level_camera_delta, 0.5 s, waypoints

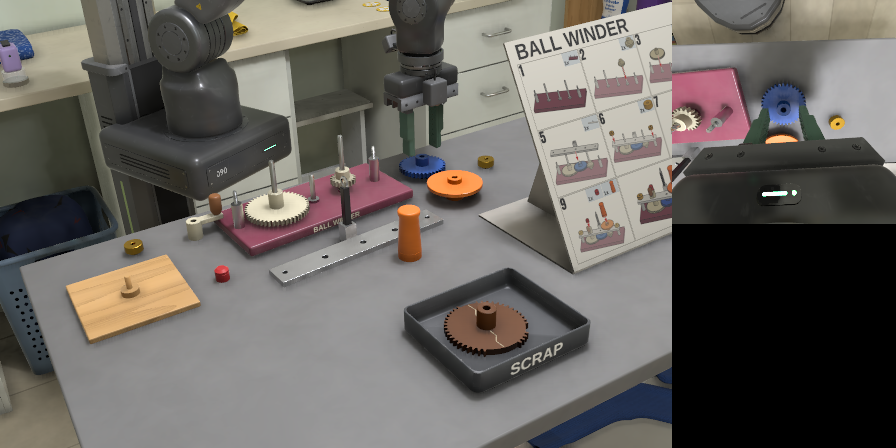R 104 488 1132, 0 100 0, 85 0 53, 42. Camera 543, -3 48 87, 100 7 0

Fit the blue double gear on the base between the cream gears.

R500521498500500500500
